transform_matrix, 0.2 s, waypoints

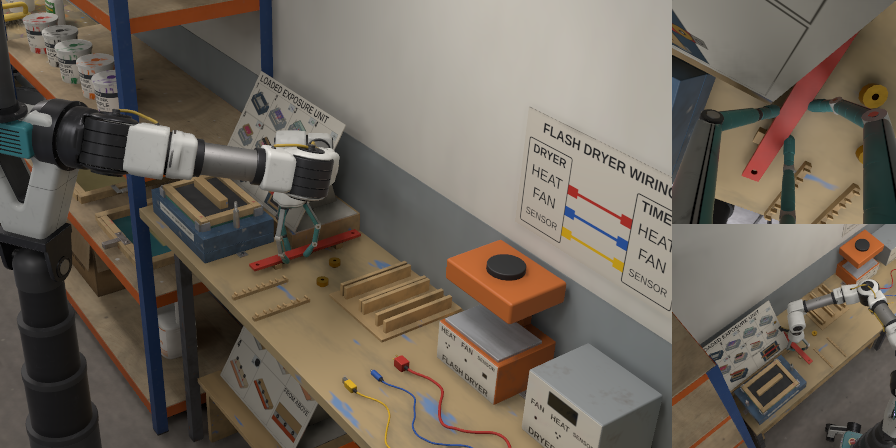R 520 -358 23, 1 0 -100, -58 -81 0, 44, tips 0 -12 200, 28 23 200, -27 24 200. Base. Camera -1400 -1221 1331, 81 31 -50, 37 -93 1
matrix: 0.813 -0.582 0.006 0.520 -0.582 -0.813 0.000 -0.358 0.004 -0.004 -1.000 0.023; gripper: 0.044; thumb: 0.000 -0.012 0.200; index: 0.028 0.023 0.200; middle: -0.027 0.024 0.200
base: 0.000 0.000 0.000

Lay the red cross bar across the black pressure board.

matrix: 0.813 -0.582 0.005 0.520 -0.582 -0.813 0.000 -0.359 0.004 -0.004 -1.000 0.023; gripper: 0.029; thumb: 0.000 0.005 0.194; index: 0.027 0.016 0.199; middle: -0.027 0.016 0.199
